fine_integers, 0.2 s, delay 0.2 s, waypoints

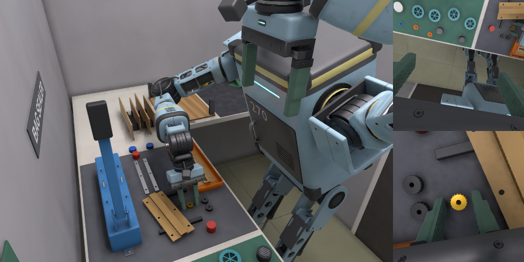R 372 1 838, 0 34 -94, 100 1 0, 35. L 335 289 1344, 0 0 -100, 0 -100 0, 110. Base. Camera 592 634 1529, -31 -79 -53, -93 37 -1
37188,108,83819,-20266,-20409,-3499,3485,33453,28922,134415,-31411,-7,-1,11000,0,0,0

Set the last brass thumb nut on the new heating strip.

37189,60,83887,-20267,-20413,-3495,0,33481,28934,134385,-31416,-2,-7,11000,-19,56,-3
